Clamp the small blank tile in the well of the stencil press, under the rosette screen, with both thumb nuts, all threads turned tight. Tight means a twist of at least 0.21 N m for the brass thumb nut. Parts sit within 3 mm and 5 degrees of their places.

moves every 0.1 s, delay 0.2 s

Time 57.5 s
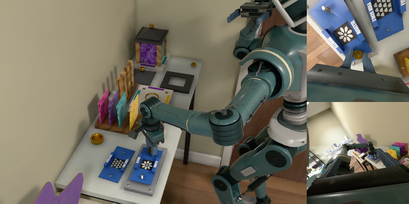C539 R580630535435507424427524564110e607698599 L495732464500600500462500592029e548653416

L500500500501560500500
L500500500501560499500
L500500501501560499500e500502499
L500500501501560500500
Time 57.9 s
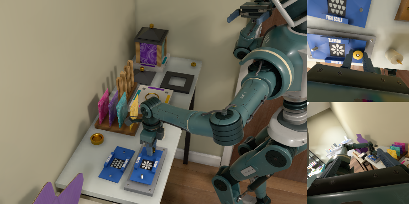C539 R580630535435507424427524564110e607698599 L495732464499600500548501588029e548653416

L500500501501560500500
L501500501501560499500
L501500501501560499500
L501500501501561499500e500502499
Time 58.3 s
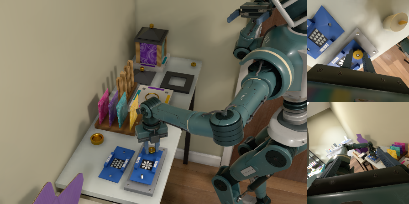C539 R580630535435507424427524564110e607698599 L495732464499600500598501518029e548653416

L501500501500560499500
L501500501500560499500
L501500501500560499500
L501500501501560499500
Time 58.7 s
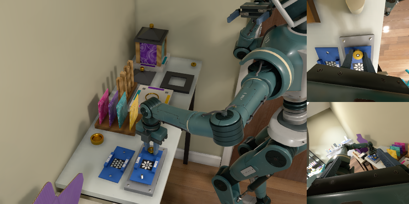C539 R580630535435507424427524564110e607698599 L495732464499600500577500436029e548654416

L501500500501561499500
L501500500500560500500e500502499
L501500500500556500510
L501500501500536500508
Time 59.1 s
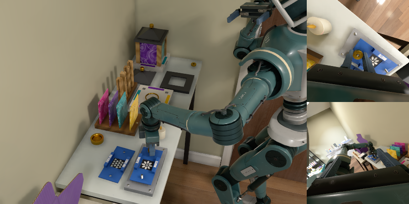C539 R580630535435507424427524564110e607698599 L495732464500600500499500400029e548653416

L500500500
L499500500500502500500
hold
hold
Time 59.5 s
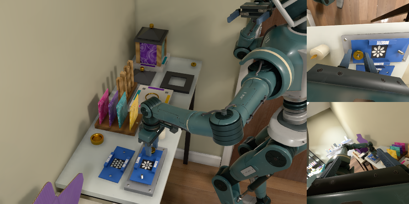C539 R580630535435507424427524564110e607698599 L496732465500600500447500415037e548653416

hold
L500500500500475500500
L500500500500451500500
L500500500500442500500
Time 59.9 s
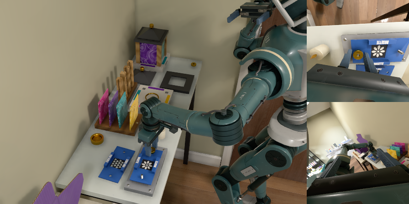C539 R580630535435507424427524564110e607698599 L495732464500600500451500413037e548653416

Re501500500 L500500500500441500500e501503499
L500500500500440500500
L500500500500440500500
L501500499499440500500
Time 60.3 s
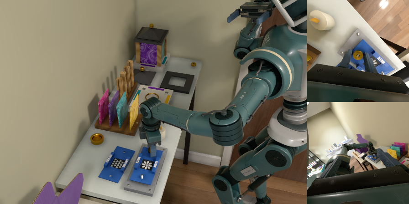C539 R580630535435507424427524564110e608698599 L495732464500600500534500406037e548654416

L500500500499439500500
L500500500500440500500
L500500500500440500500e500502499
L500500500500441500500
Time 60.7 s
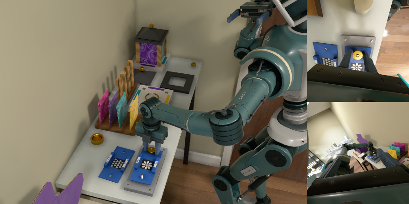C539 R580630535435507424427524564110e608698599 L495732464500600500598500478037e548653416

L500500500499440500500
L500500500499440500500
L500500500499441501500
L500500500500440501500e501502498
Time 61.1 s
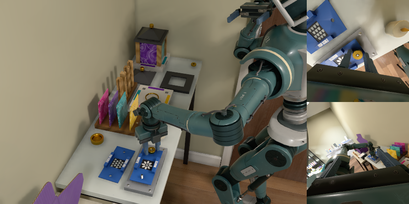C539 R580630535435507424427524564110e608698599 L495732464500600500579500561037e548653416

L500500500500440500500
L500500500500440500500
L500500500499441500500
L500500500499441500500
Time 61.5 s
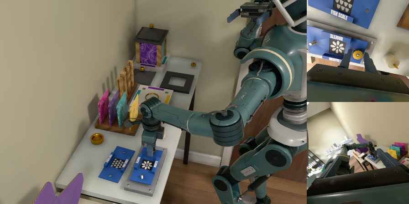C539 R580630535435507424427524564110e608698599 L496732464500600500502500600037e548654416

L500500500500440500500e499502500
L500500500500440500500
L500500500500440500500
L500500500499440500500
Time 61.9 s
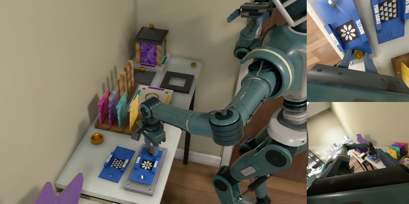C539 R580630535435507424427524564110e608698599 L495732464500600500432500573037e548654416

L500500500499440500500e499503499
L500500500499440500500
L500500500500445500482
L500500500500464500500
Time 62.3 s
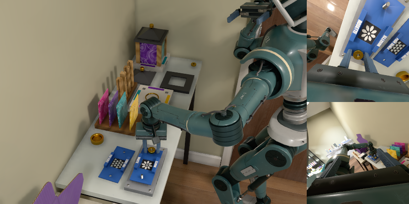C539 R580630535435507424427524564110e608698599 L495732464500600500400500494037e548654416

L500500500
hold
hold
hold
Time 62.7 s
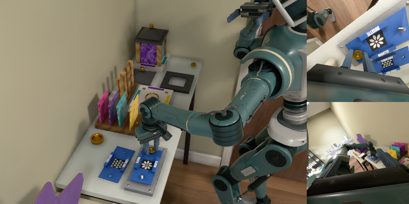C539 R580630535435507424427524564110e608698599 L495732464500600500412500453029e548654416

L501500500500525500500
L501500500500549500500
L501500500500559500500
L501500500501561500500e501501498
L501500500501561500500
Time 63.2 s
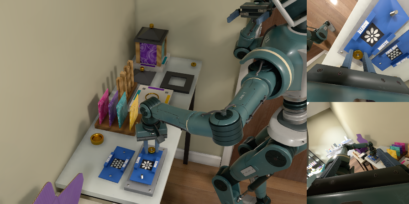C539 R580630535435507424427524564110e608698599 L495732464500600499400500507029e548653416

L500500500500561500500
L500500500500560500500
L500500500501560500500
L500500500501560499500e501501498
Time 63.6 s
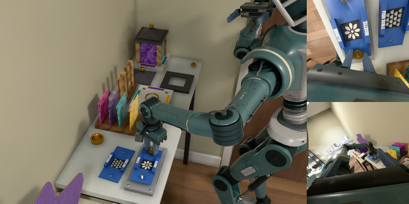C539 R580630535435507424427524564110e608698599 L495732464499600500435500576029e548654416

L500500500501560499500
L500500500501559500500
L500500500501559500500
L500500501501560500500e500502499
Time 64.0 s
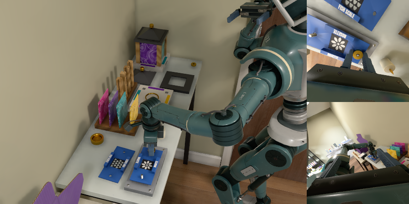C539 R580630535435507424427524564110e608698599 L495732464500600499517500599029e548654416

L500500501501560500500
L500500501501561499500
L500500501501560499500
L501500501501560499500
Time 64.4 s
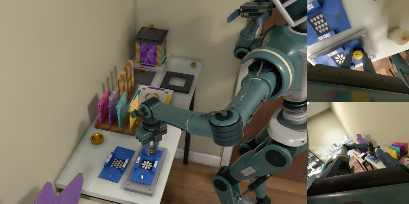C539 R580630535435507424427524564110e608698599 L495732464499600499587501549029e548654416

L501500501501560499500
L501500501501560499500e499503499
L501500501501560499500
L501500501501560499500
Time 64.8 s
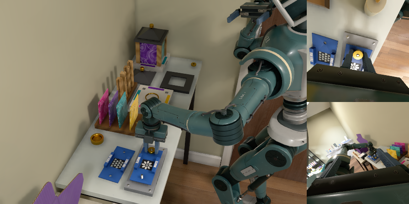C539 R580630535435507424427524564110e608698599 L495732464499600500593501464029e548653416

L501500501500560499500
L501500501500560499500
L501500501500560499500
L501500500500560499500e499502500
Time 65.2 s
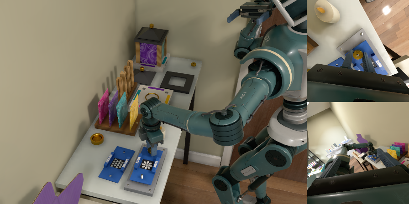C539 R580630535435507424427524564110e608698599 L495732464499600500520500402029e548653416

L501500500500556499510
L501500500500536499508
hold
L500500500500502500500
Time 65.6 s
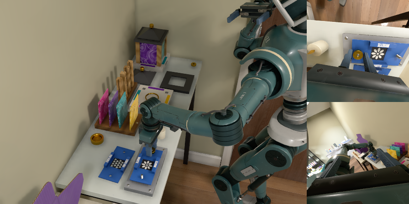C539 R580630535435507424427524564110e608698599 L495732464500600500452500413038e548654416

hold
hold
L500500500500475500500
L500500500500450500500
L500500500499441500500
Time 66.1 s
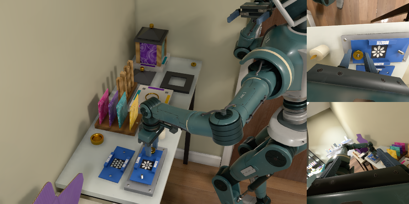C539 R580630535435507424427524564110e608698599 L496732464500600500450500413037e548653416

L500500500499441500500e500503498
L500500500500440500500
L499500500500440501500
L500501499499440500500
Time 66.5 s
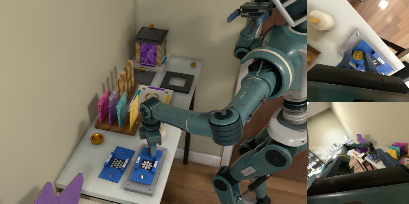C539 R580630535435507424427524564110e608698599 L496732464500600500534500406037e548654416

L500500500499441500500
L500500500499440500500
L500500501500440501500e501502498
L500500500500440501500
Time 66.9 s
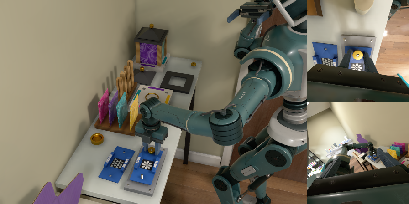C539 R580630535435507424427524564110e608698599 L495732464500600500594500467037e548653416

L500500500500440500500
L500500500499440500500
L500500500499440500500
L500500500500440500500e500502499
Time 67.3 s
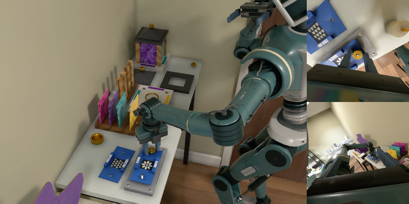C539 R580630535435507424427524564110e608698599 L496732464500600500585500552037e548654416

L500500500500440500500
L500500500499440500500
L500500500499440500500
L500500500499440501500
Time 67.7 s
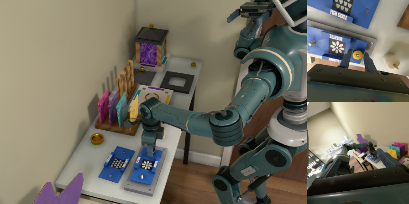C539 R580630535435507424427524564110e608698599 L495732464500600500514500599037e548654416

L500500500500441500500e501501498
L500500500500440500500
L500500500499440500500
L500500500499440500500
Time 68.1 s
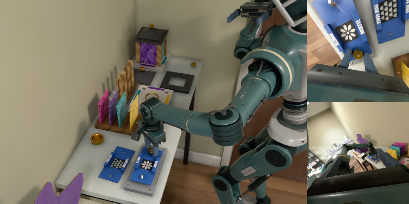C539 R580630535435507424427524564110e608698599 L495732464500600500424500565037e548654416

L500500500499440500500e500503498
L500500500500440500500
L500500500500444500481
L500500500500465500500
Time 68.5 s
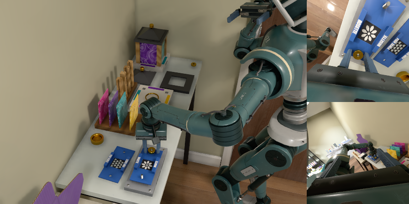C539 R580630535435507424427524564110e608698599 L496732464500600500400500493037e548654416

L500500500500487500500
hold
hold
hold
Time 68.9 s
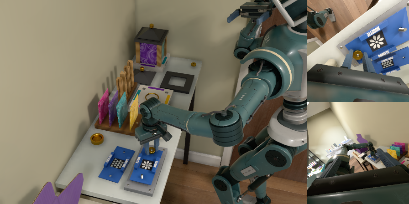C539 R580630535435507424427524564110e608698599 L495732464500600500412500453029e548654416

L501500501500525500500
L500500501500549500500
L501500501500559500500
L501500501501561500500
L501500501501560499500e500502498
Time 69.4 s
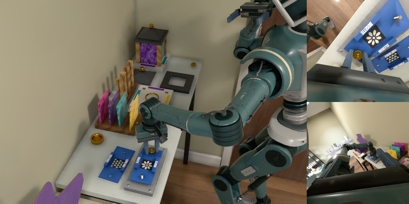C539 R580630535435507424427524564110e608698599 L495732464500600500401500485028e548654416

L501500501501560499500
L501500501500561500500
L501500501500561500500
L501500500501561499500
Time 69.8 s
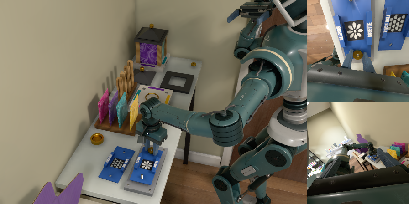C539 R580630535435507424427524564110e608698599 L495732464500600500434500575028e548654416

L501500500501560499500e499502500
L501500500501560499500
L501500501501560500500
L501500501501560500500
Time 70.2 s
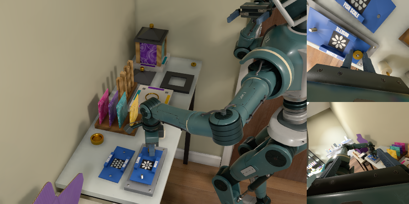C539 R580630535435507424427524564110e608698599 L495732464500600500517500599028e548654416

L501500500501560500500
L501500500501560499500e500501499
L501500500501560499500
L501500500501560499500
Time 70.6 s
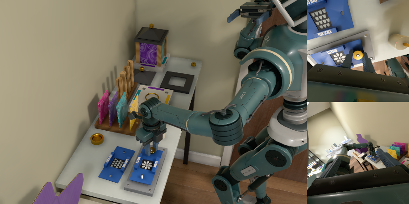C539 R580630535435507424427524564110e608698599 L495732464499600500587501549028e548653416

L501500500501560499500
L501500500500560499500e499501500
L501500500500560499500
L501500500500560499500
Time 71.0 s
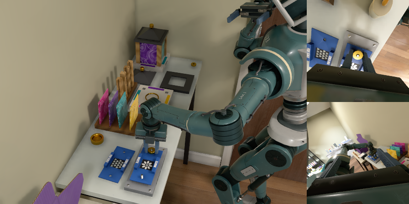C539 R580630535435507424427524564110e608698599 L495732464499600500597501474028e548653416

L501500500500560499500
L501500500500561499500e499503499
L500500500500485500500
hold
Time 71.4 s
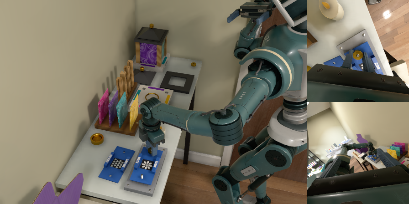C539 R580630535435507424427524564110e608698599 L495732464500600500542500409028e548653416

hold
hold
hold
L500500500500507500500
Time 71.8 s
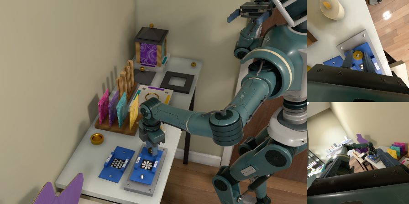C539 R580630535435507424427524564110e608698599 L496732464500600500554500416028e548654416

L500500500500513500500
L500500500500516500500
L500500500500516500500
L500500500500511500500
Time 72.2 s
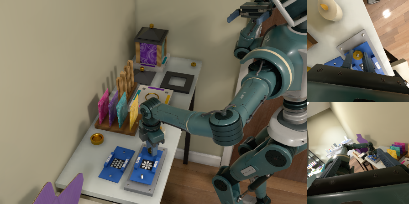C539 R580630535435507424427524564110e608698599 L496732464500600500544500410028e548654416

hold
hold
L500500500500502500518
hold
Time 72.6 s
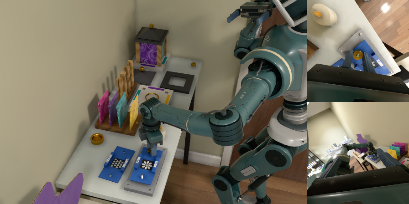C539 R580630535435507424427524564110e608698599 L495732464500600500535500406028e548654416

hold
hold
hold
hold
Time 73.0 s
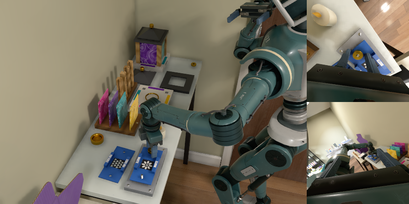C539 R580630535435507424427524564110e608698599 L495732464500600500533500406046e548654416

L500496500
L501491502
L503484509500498499500
L507479518501495498497
L512478533502491497500
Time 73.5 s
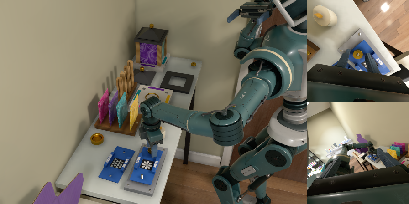C539 R580630535435507424427524564110e608698599 L496731465500600500533500406046e548653415

L517482546503487496500
L521488556504484495500
L523492561505483494500
L523495562505483494500
